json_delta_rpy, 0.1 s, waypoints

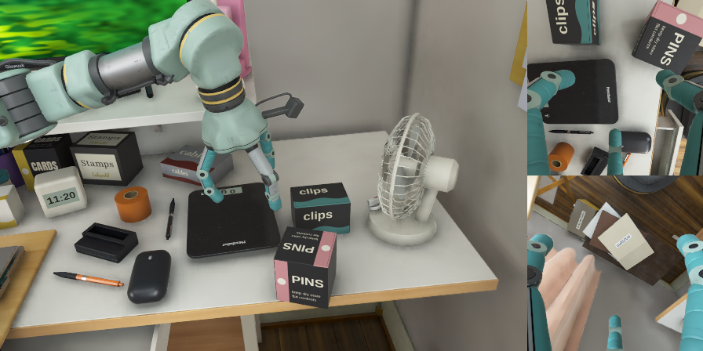R 452 24 267, 0 0 -100, 0 100 0, 142, tips 0 -82 147, 71 41 147, -71 41 147. L 394 567 154, 18 8 -98, 44 -90 1, 101, tips 0 59 147, 50 -29 147, -50 -29 147. Camera 368 3 503, 7 86 -51, 99 -12 -7

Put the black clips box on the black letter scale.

{"right": {"position": {"x": -0.4, "y": 0.2, "z": -0.2}, "rotation": {"roll": 0.1, "pitch": 0.0, "yaw": 0.0}}, "left": {"position": {"x": 62.3, "y": 21.4, "z": -29.8}, "rotation": {"roll": 0.3, "pitch": 0.7, "yaw": -2.4}, "grip": 0.72, "thumb": {"thumb_x": 0.0, "thumb_y": 0.8, "thumb_z": -0.1}, "index": {"index_x": 1.3, "index_y": -0.9, "index_z": -0.2}, "middle": {"middle_x": -1.3, "middle_y": -0.9, "middle_z": -0.2}}}
